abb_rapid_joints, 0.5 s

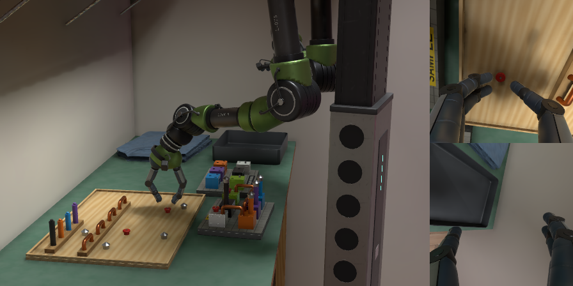R joints 51 -17 131 0 -106 -1, 319 -512 1095, 48 -57 -67, 43 -51 74, 126, tips 0 -75 146, 12 74 147, -12 74 147. L joints -15 -19 99 -30 -50 -131, 382 181 875, 0 0 -100, 94 35 0, 27, tips 0 23 145, 12 -22 147, -12 -21 147. Torso joints 821. Base. Camera -454 1718 1481, 39 -88 -25, -91 -41 0
T_ROB_R: MoveAbsJ [51.1,-16.6,130.6,0.4,-105.9,-1.1], vmax, fine, tool0;
T_ROB_R: g_MoveTo 126.1;
T_ROB_R: Set_thumb [0.0,-74.9,145.6];
T_ROB_R: Set_index [11.5,73.7,146.7];
T_ROB_R: Set_middle [-11.5,73.7,146.7];
T_ROB_L: MoveAbsJ [-15.3,-19.0,98.9,-29.6,-49.6,-131.1], vmax, fine, tool0;
T_ROB_L: g_MoveTo 27.3;
T_ROB_L: Set_thumb [0.0,22.7,145.4];
T_ROB_L: Set_index [11.5,-21.9,146.8];
T_ROB_L: Set_middle [-11.5,-21.5,146.8];
Set_torso [820.7];
Set_base [0.0,0.0,0.0];

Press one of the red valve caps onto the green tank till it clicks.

T_ROB_R: Set_thumb [0.0,-74.8,145.6];
T_ROB_R: Set_index [11.5,73.6,146.8];
T_ROB_R: Set_middle [-11.5,73.6,146.8];
T_ROB_L: MoveAbsJ [-15.4,-17.8,93.6,-31.5,-46.1,-128.3], vmax, fine, tool0;
T_ROB_L: g_MoveTo 27.6;
T_ROB_L: Set_thumb [0.0,22.9,145.5];
T_ROB_L: Set_index [11.5,-21.5,147.0];
T_ROB_L: Set_middle [-11.5,-22.1,147.1];
